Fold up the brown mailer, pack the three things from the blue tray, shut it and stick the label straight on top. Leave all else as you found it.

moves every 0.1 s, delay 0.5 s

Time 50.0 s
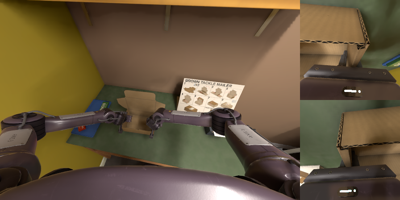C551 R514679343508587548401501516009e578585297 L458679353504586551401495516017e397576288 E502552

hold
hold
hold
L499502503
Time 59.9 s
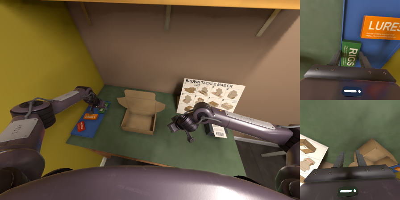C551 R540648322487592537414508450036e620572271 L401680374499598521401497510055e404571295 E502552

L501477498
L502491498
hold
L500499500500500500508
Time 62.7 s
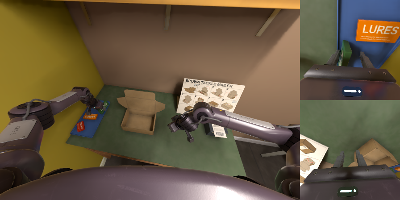C551 R540648322487592537414508450036e619572271 L397680372501598520401498511064e402571294 E502552

L498480504501510501500
L494486506501508500500
L493492505500505500500
L493495502500502500508
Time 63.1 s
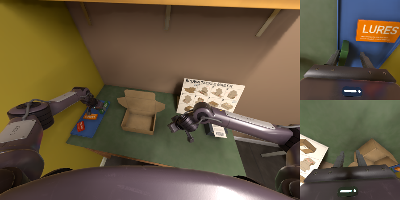C551 R540648322487592537414508450036e620572271 L398680372500598521401498511064e402571294 E502552

L497493499500500500500
L501490497e497493500
Le499494502
Re500497503 L502497497
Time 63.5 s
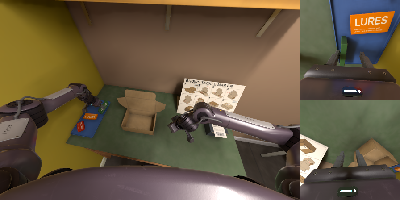C551 R540648321487592537414508450036e620572271 L396673374502598521403497524064e400567294 E502552

hold
hold
hold
hold
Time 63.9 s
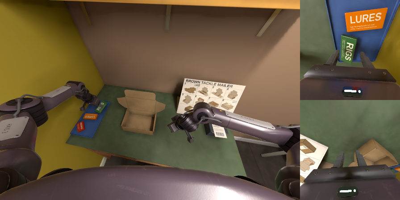C551 R540648321487592537414508450036e620572270 L394670375503598521403497526072e400565294 E502552

L500508501500503501497
L500518504500506502500
L502521503
L501520500501502501500
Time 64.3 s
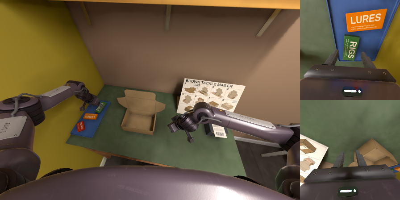C551 R540648321487592537414508450036e620571271 L395670375503598521403497526072e399564294 E502552

L501514498501501500497
L501507497
L500501497500500500497
hold
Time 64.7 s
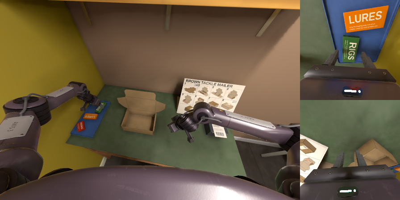C551 R540648322487592537414508450036e620571271 L395674376502598520405496530072e404567297 E502552

L501498498500500501497
hold
L502499498501499500497
hold
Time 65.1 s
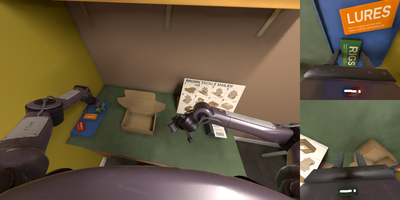C551 R540648321487592537414508450036e620571271 L394681376503598521405496532066e410573299 E502552

L500498497500500500497
hold
L501498497500500500497
hold
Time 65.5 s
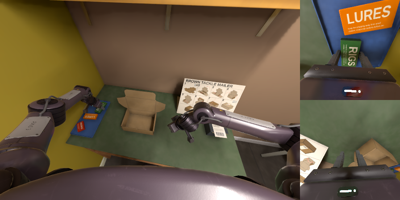C551 R540648321487592537414508450036e620571271 L394681376502598521405495532060e411573299 E502552

hold
L501498498500500500496
L501493498500500500509
L502486498
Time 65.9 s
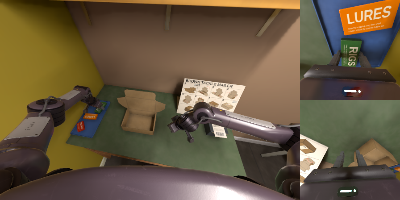C551 R540648321487592537414508450036e620571271 L394681376502598521405495531054e411573299 E502552

L501474497
L501467497
L500477497
L501492498
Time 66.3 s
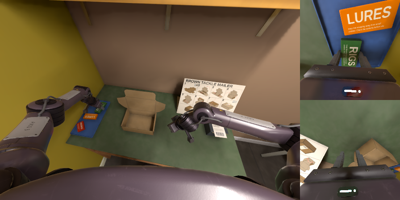C551 R540648321487592537414508450036e620571271 L394681376502598521405495531054e410573299 E502552

hold
hold
hold
hold
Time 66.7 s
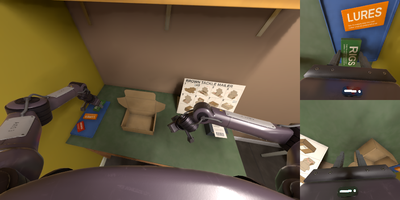C551 R540648321487592537414508450036e620571271 L394673376502598521405495531054e402566296 E502552

hold
hold
L516493485500499500500
L530486472500498500500
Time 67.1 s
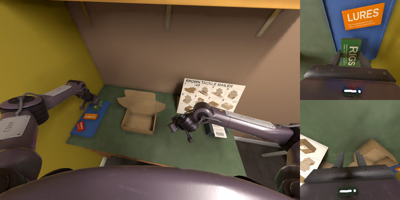C551 R540648321487592537414508450036e620571271 L394670376502598521405495531054e401565296 E502552

L535481467500497500500
L537482465500497500500
L539483466500498500500
L539484467500498499500
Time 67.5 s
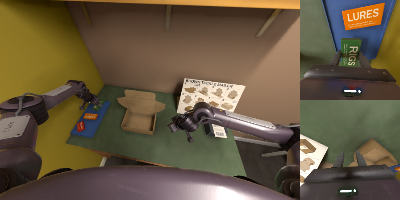C551 R540648321487592537414508450036e620571271 L394670376502598521405495531054e401565296 E502552

L543488472500497499500
L546492478499497500500
L550496483499497500500
L552498487500497500500
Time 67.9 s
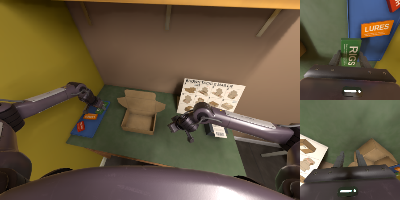C551 R540648321487592537414508450036e620571271 L409663363501598521404495527054e389560284 E502552

L552499489500497500500
L552499489500498500500
L552500489500499500500e527509525
L551501490e530509525
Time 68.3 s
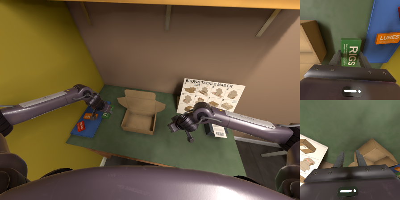C551 R540648322487592537414508450036e620571271 L427658351500598521403495523054e386560281 E502552

L551501491e533511524
L550503490e535512522
L543514491e534515517
L532528493e530518510
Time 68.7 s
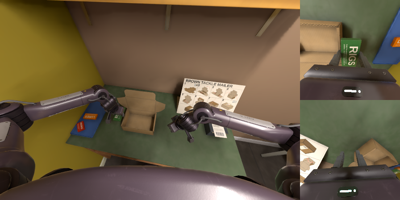C551 R540648322487592537414508450036e620571271 L450658345499598521402495519054e394564289 E502552

L518540495e522520503
L506546497e515519498
L499537499
L498520500501500499513
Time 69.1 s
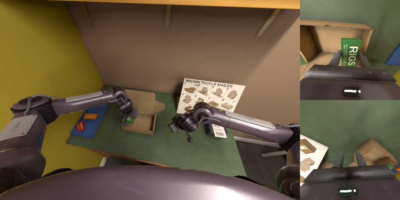C551 R540648322487592537414508450036e620571271 L472659341499598521402495519054e408569299 E502552

L498508499
L499502499500500500500
hold
hold
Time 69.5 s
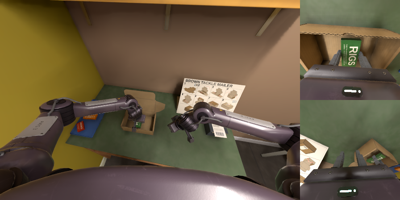C551 R540648321487592537414508450036e619571271 L482676339499598521402495519054e417577301 E502552

hold
hold
hold
L499499499
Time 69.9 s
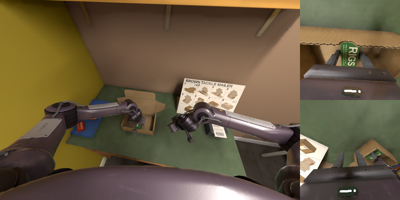C551 R540648322487592537414508450036e620571271 L481681340499598521402495519067e419580300 E502552

L498499499
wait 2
L499484499
L498468499500501500500
L490462498499507502500
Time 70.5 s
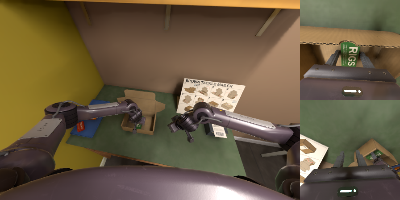C551 R540648322487592537414508450036e620571271 L481681340499598521402495519067e419580300 E502552

L481463497497514504500
L474467498496516505500e484476502
L470473500496517505500
L466482503497517505500
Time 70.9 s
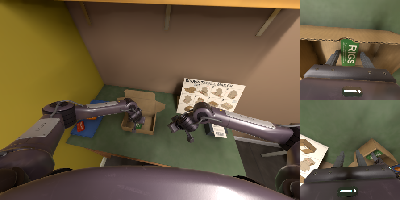C551 R540648322487592537414508450036e619571271 L481677340499598521402495519067e417579300 E502552

L461491505497517505503
L458497507496517505500
L456499508496517505500
L456500509497516505500
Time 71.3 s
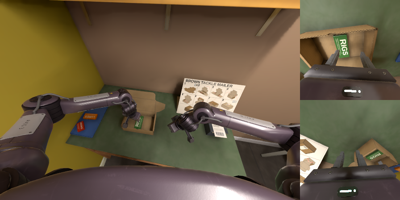C551 R540648322487592537414508450036e620571271 L472661339498598517408491538067e410569301 E502552

L457500508497516505500e489489493
L457500508497517505500e491490494
L457499509497517505500e492492494
L457501508497517505500e494492496
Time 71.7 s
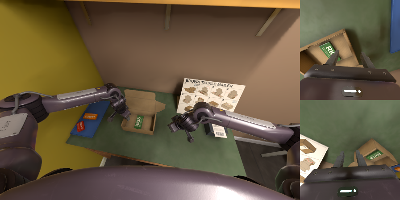C551 R540648322487592537414508450036e620571271 L455658342494599513422487562070e401563297 E502552

L457502508497517505500e495495496
L457504506496517505500e496498496
L458507506496517505500e498498498
L458509506497517505500e499499499
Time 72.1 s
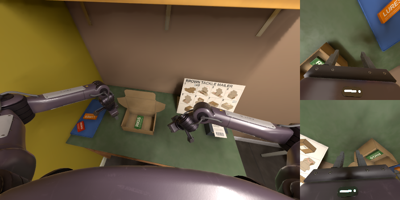C551 R540648322487592537414508450036e620571271 L436658347490599510442486580070e395559293 E502552

L458510505497517505500e501501501
L459511504497517505500
L459511504497517505500
L460511504497517505500
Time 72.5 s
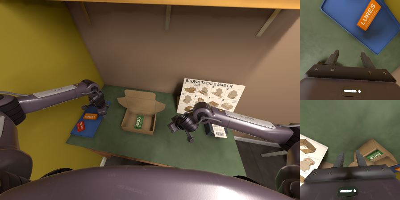C551 R540648322487592537414508450036e620571271 L416660351485599508466487593070e392556290 E502552

L463510504498515504500
L477505502499509503500
L492501500
L500499500500501500500
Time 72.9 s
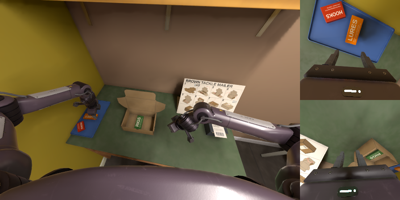C551 R540648322487592537414508450036e620571271 L398665354480598508492491599070e392556289 E502552

hold
hold
hold
hold
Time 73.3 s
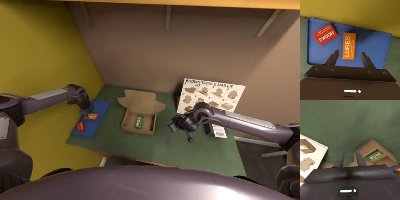C551 R540648322487592537414508450036e620571271 L385669355476597508510494599070e392558289 E502552

hold
L502498498
hold
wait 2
L499509497500499501497
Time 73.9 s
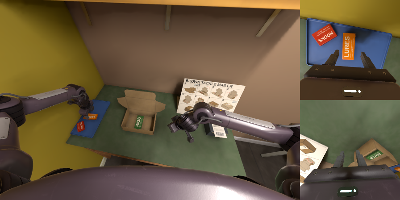C551 R540648322487592537414508450036e620571271 L384669356477597508511494599070e392558289 E502552

L498520495500498502496
L499523495
L500520498
L501514499
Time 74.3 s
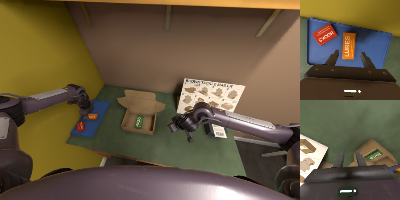C551 R540648322487592537414508450036e620571271 L385669356477597508511494599070e392558289 E502552

L501508499501500500497
hold
L500499499500500500497
hold
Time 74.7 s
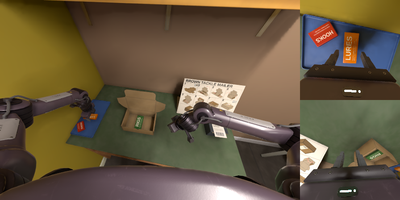C551 R540648322487592537414508450036e620571271 L384677354475596508509494599066e395562291 E502552

L501499499500500500497
hold
L501499498500500500497
hold
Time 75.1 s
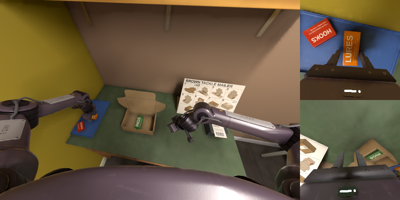C551 R540648321487592537414508450036e620571271 L384681354475596508509494599063e397565292 E502552

L500498499500500500497
hold
L501499499501500500497
hold
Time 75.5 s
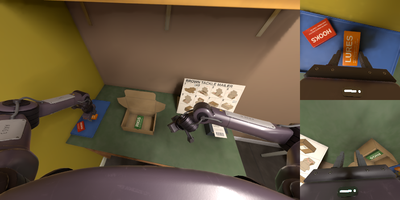C551 R540648322487592537414508450036e620571271 L384681354475597508509494599054e397565292 E502552

L501499498500500500497
hold
L501496499
L501490499
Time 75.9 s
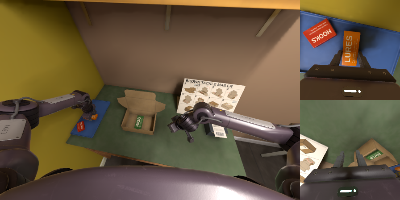C551 R540648322487592537414508450036e620571271 L384681355475597508509494599048e397565292 E502552

L500480499e495488500
L500470499e492482498
L500472498
L501486498
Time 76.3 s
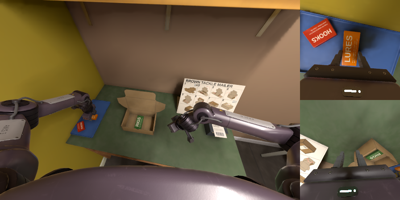C551 R540648322487592537414508450036e620571271 L384681354475597508509494599048e397565292 E502552

hold
L501499500
hold
hold
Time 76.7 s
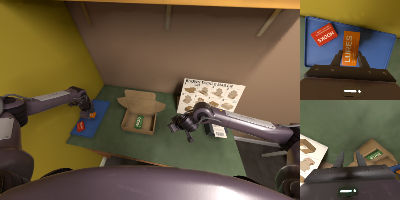C551 R540648321487592537414508450036e620571271 L384673354475597508509494599048e393559290 E502552

L522491496
L544484493500501500500
L552481493500502501500
L551482492500503501500
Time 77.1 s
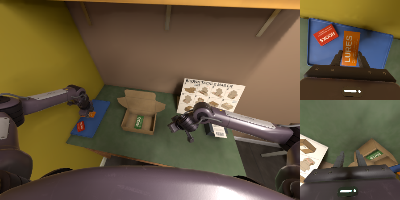C551 R540648322487592537414508450036e620571271 L384670354475597508509494599048e392557289 E502552

L551483493e509494511
L551485492500502500500
L551488492500502500500
L551492491499502500500
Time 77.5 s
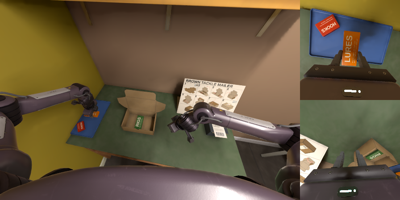C551 R540648322487592537414508450036e620571271 L396666353475597508510494599048e392556289 E502552

L552496490499502500500
L553498490500502500500
L553499490500502499500e530503521
L553500490500502499500e535496523
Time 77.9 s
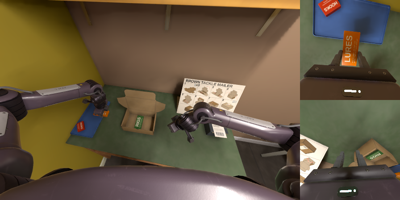C551 R540648322487592537414508450036e620571271 L418659350475596510514493599048e394554293 E502552

L552500490e542493524
L552500489e545493522
L552501489e548494519
L551502490e546500514
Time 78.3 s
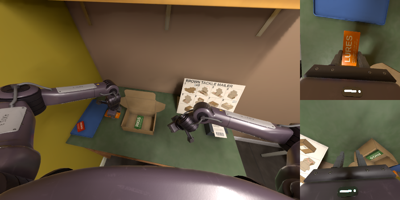C551 R540648322487592537414508450036e620571271 L441657346476596510517494598048e403556300 E502552

L546510491e545510509
L540521492e541519504
L523535495
L508544497
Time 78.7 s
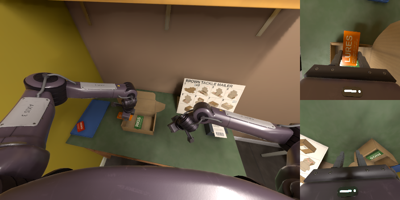C551 R540648321487592537414508450036e620571271 L465658341476597510518494598048e420553310 E502552

L499534499
L498517499500500500513
L498506499
hold
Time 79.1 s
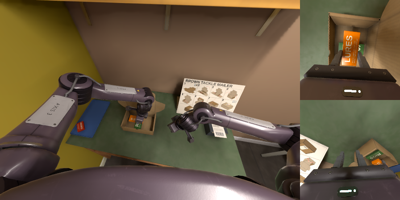C551 R539648322487592537414508450036e619571271 L484665338476597510518494598048e439557314 E502552

hold
hold
hold
L499485499
